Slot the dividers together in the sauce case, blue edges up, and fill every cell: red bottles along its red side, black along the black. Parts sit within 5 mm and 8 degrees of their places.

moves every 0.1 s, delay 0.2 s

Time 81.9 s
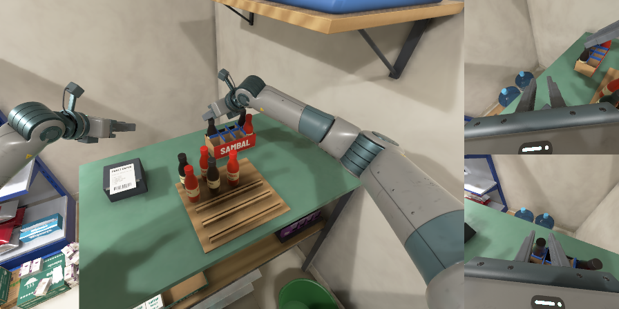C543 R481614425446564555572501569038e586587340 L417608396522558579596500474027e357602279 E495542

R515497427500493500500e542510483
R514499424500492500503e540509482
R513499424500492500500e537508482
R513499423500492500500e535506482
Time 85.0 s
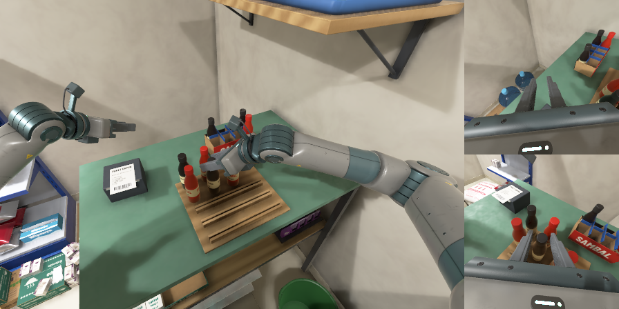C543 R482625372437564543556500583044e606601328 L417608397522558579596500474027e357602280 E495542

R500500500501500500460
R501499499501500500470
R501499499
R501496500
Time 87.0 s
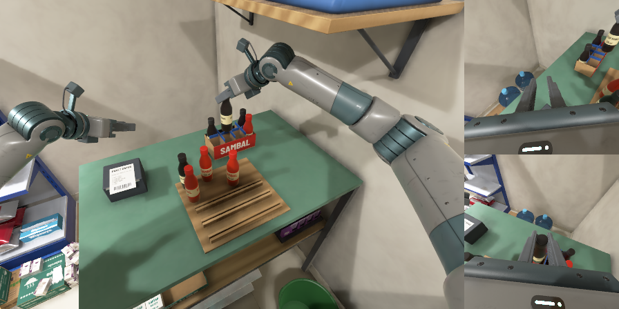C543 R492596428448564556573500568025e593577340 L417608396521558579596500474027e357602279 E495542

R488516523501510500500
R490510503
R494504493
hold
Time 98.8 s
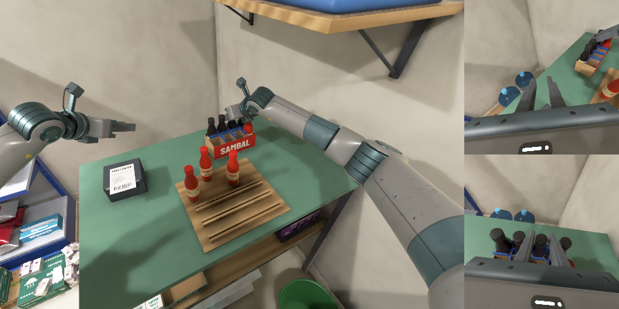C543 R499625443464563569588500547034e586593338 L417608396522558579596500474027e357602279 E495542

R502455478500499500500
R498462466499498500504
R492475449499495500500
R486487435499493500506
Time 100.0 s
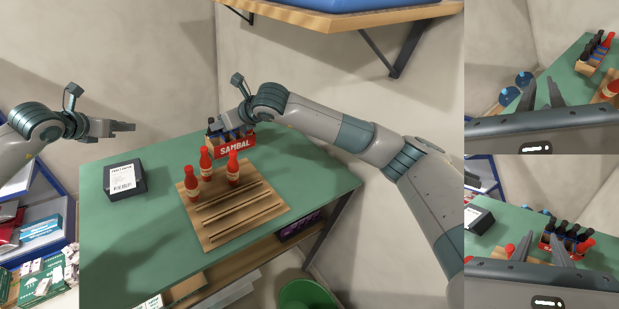C543 R489608394449563558574499567044e603589334 L417608397522558579596500474027e357602280 E495542

R488512471
R493507485
hold
hold
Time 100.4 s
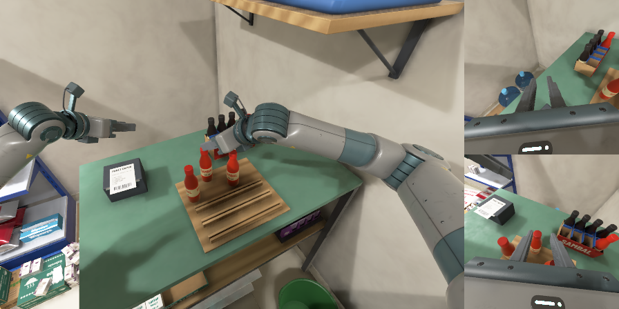C543 R484613380445564554569500572044e602593333 L417608397522558579596500474027e357602280 E495542

hold
R497506502
R493513506
R488520510
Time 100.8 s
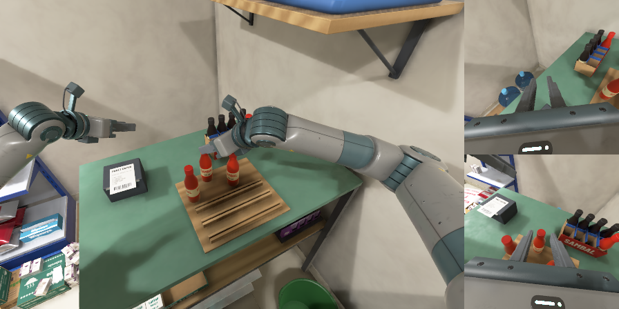C543 R483613379444564553569500572044e601594333 L417608397522558579596500474027e357602280 E495542

R486523512
R485522513
R486520512
R488516511
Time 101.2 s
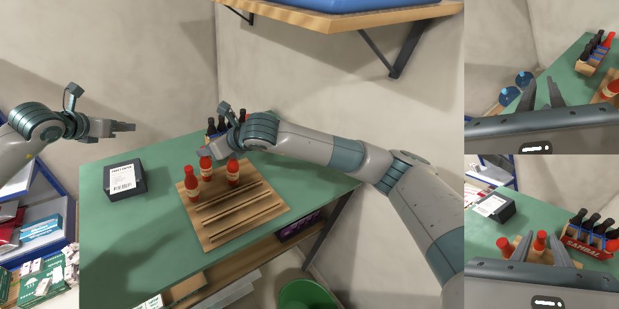C543 R478621383444564553569500572044e597598333 L417608397522558579596500474027e357602280 E495542

R491513509
R494508506
R498504503501500500460
R500501500500500500460
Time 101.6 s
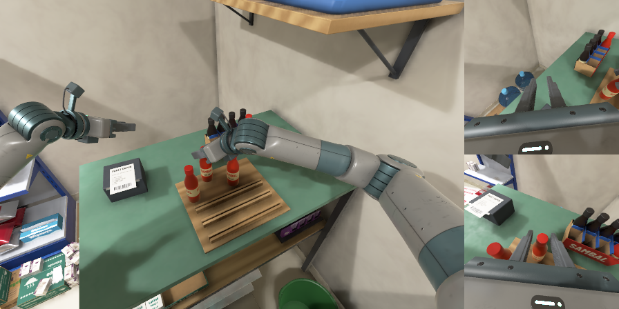C543 R475626386444564553569500572040e594601333 L417608397522558579596500474027e357602280 E495542

R501500499500500500475
hold
R501498499
R501491499
R502480501e499486506
R505463507500504500500e498477510
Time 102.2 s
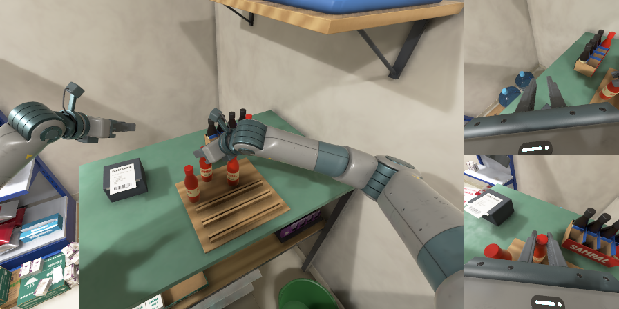C543 R475626386444564553569500572025e593601333 L417608397522558579596500474027e357602280 E495542

R510450513501508500500e495469513
R515442519501512500500
R518441522501514500500
R518450521500512500500
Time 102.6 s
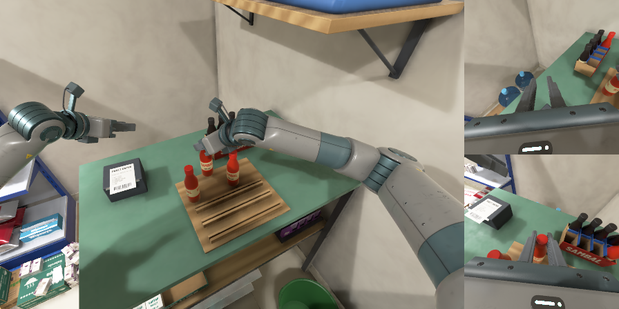C543 R476615389447564556572500569025e592592337 L417608396522558579596500474027e357602279 E495542

R516464517500509500500
R512479511
R507489505
hold
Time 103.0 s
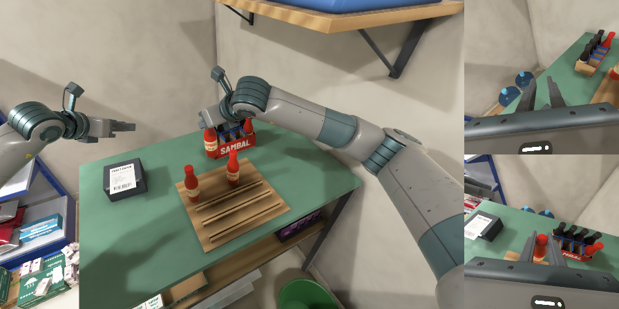C543 R481600396455564562581500559025e591584339 L417608396522558579596500474027e357602279 E495542

hold
hold
hold
R502501511
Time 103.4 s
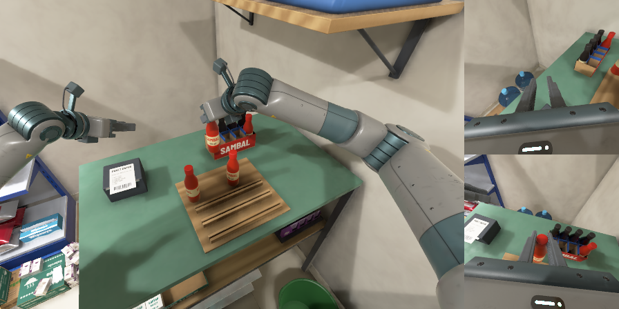C543 R482599397455564562581500558025e591584339 L417608396522558579596500474027e357602279 E495542

R502503523
R503505535500499501500
R503505541
R503504544
R503503544
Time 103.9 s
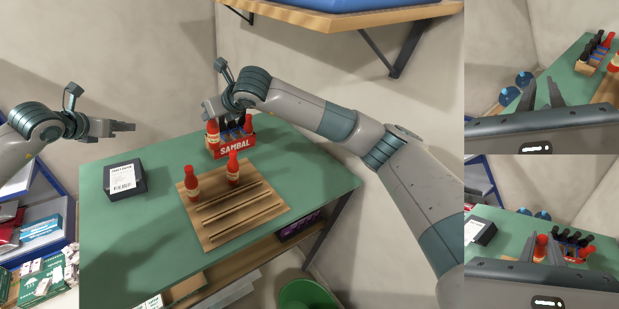C543 R482600404455564562581500559025e590584340 L417608396522558579596500474027e357602280 E495542

R503503538
R503505531501500501500e491497503
R502508519
R502511509
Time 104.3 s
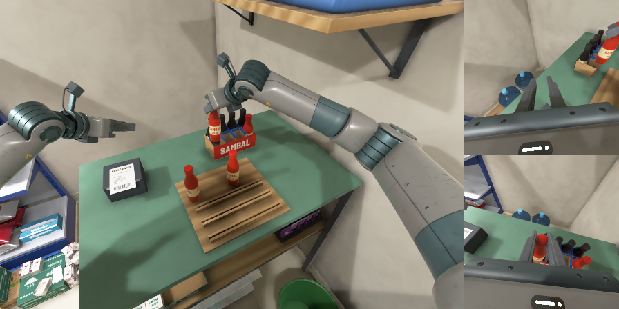C543 R483602418454564562580500559025e587583341 L417608396522558579596500474027e357602279 E495542

R502514502
R501516499
R501519499
R501523499
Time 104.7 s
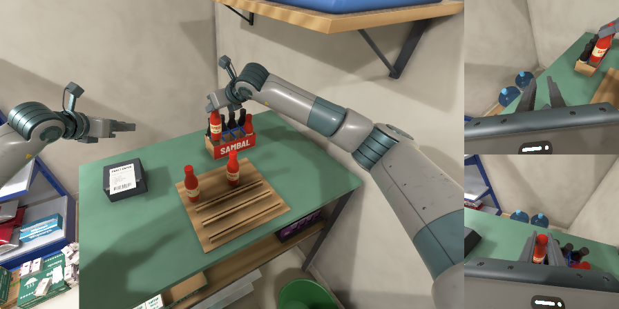C543 R483606422454563562580501559025e587585340 L417608396522558579596500474027e357602279 E495542

R501528499
R501532498
R502534498
R501533498
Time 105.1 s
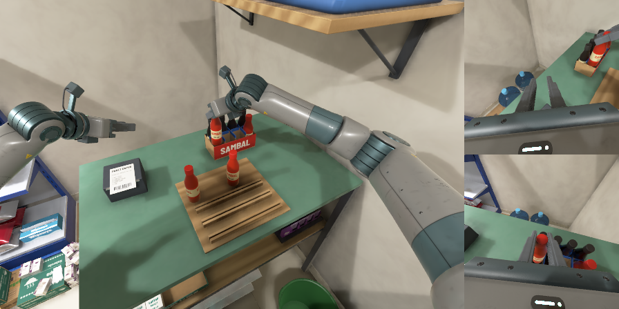C543 R483614422454563562581501559025e587590339 L417608396522558579596500474027e357602279 E495542

R502528499
R501520499
R501512498
hold
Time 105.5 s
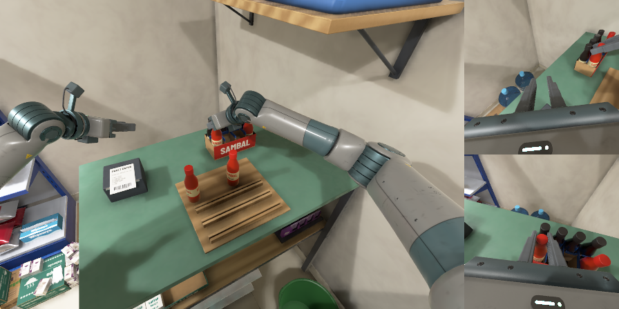C543 R483625422454563562581501559025e587596337 L417608396522558579596500474027e357602279 E495542

hold
hold
hold
R501499499500500500500
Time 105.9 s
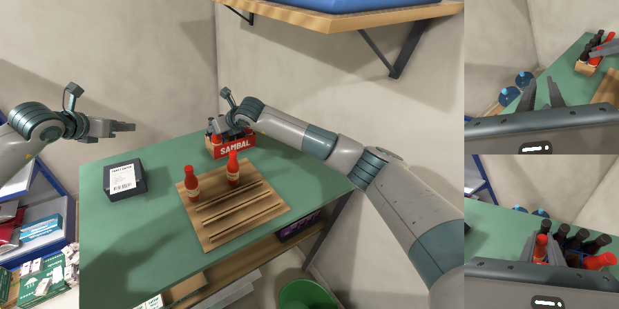C543 R483627422454563562581501559025e587597337 L417608396522558579596500474027e357602279 E495542

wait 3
R501499499500500500510
R501499499500500500509
hold
hold
R502496498
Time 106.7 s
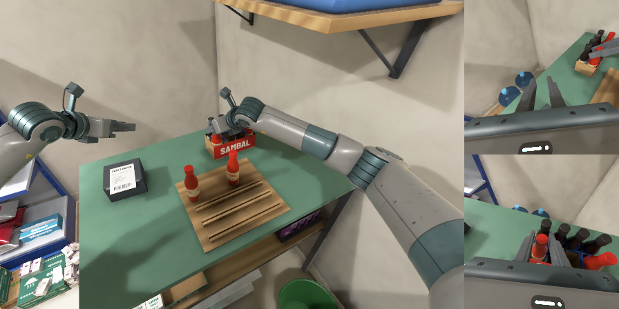C543 R483627422454563562581500559034e587597337 L417608396522558579596500474027e357602279 E495542

R503489497
R505479494
R507466492
R510461485
R517465472499498500500
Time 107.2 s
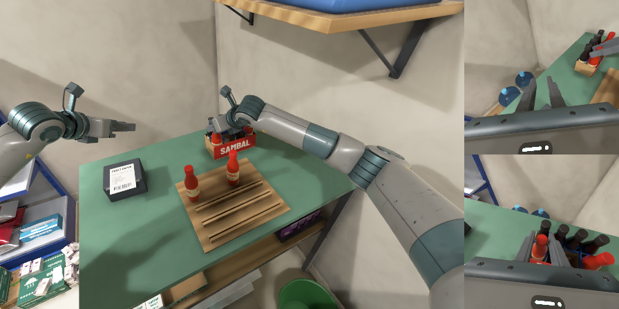C543 R484623421454563562581500559034e588595337 L417608396522558579596500474027e357602279 E495542

R523475458499497499506
R528486446499495499500
R530494437499494499508e548500481
R530499433499493499500
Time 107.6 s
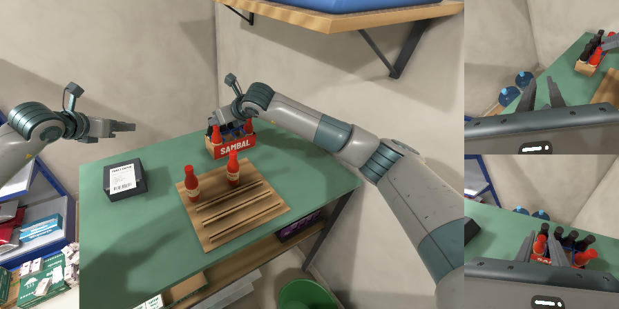C543 R490612410453564561579500561040e597591335 L417608396522558579596500474027e357602279 E495542

R529499431499493500500
R530500431499493499500
R529501435499494500500
R525503445499494499500e537500477
